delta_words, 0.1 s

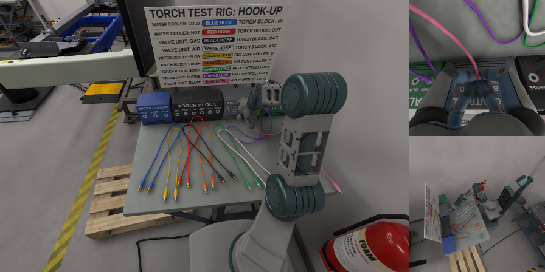R 214 601 706, 0 78 63, -71 -44 55, 5, tips 0 -15 154, 21 0 157, 0 9 151, -10 0 152. Base. Head -6 49. Camera 688, 0 75 66, 100 0 0

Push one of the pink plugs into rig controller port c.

R left 1 away 3 close 5t500507496i480500489m500492495r510500494 B500500500 E500500
